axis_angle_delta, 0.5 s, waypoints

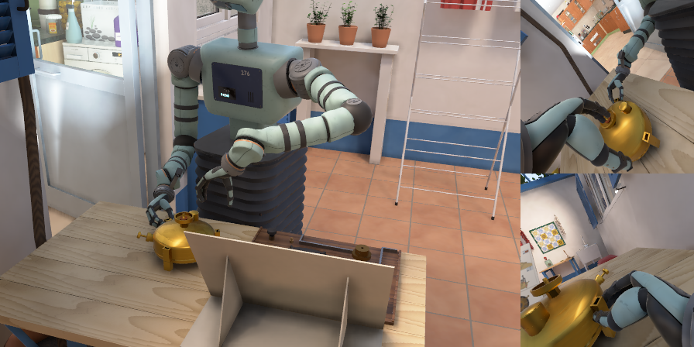R 470 -5 55, 37 86 -36, 92 -40 0, 14, tips 13 25 105, 17 51 105, 4 52 105. L 473 169 175, 0 0 -100, -13 99 0, 66, tips 13 0 105, 20 -79 105, 5 -79 106. Base. Camera 1545 878 805, -81 -44 -39, -48 87 3

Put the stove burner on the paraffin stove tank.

right position: 0.0 0.0 0.0; gripper: 0.0; thumb: 0.2 2.2 -0.8; index: -0.1 -1.4 -0.5; middle: 0.0 -0.7 -0.3
left position: -4.3 9.6 -1.1; rotation: 0.00 0.01 1.00 31.6; gripper: 6.8; thumb: 0.0 0.1 0.0; index: 0.0 -0.1 0.0; middle: 0.0 -0.1 0.0
base: 0.0 0.0 0.0
